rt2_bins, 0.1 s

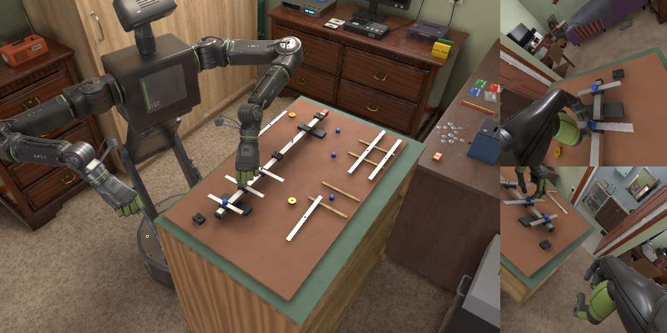R 403 -311 1012, 0 0 -100, 90 43 0, 15, tips 18 26 107, 17 68 107, 6 43 74, -10 40 66, -21 39 60. L 472 59 964, 0 0 -100, -71 71 0, 16, tips 15 -31 124, 23 -62 126, 6 -62 125, -10 -40 66, -21 -39 59. Base. Camera 1237 -466 1926, -58 42 -70, 61 79 -3

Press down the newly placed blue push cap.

0 128 128 128 128 128 128 215 128 128 128 128 128 128 128 128 128 128 128 128 128 128 128 129 127 128 128 128 128 234 128 128 128 128 130 128 128 130 128 128 128 128 128 128 128 128 128 128
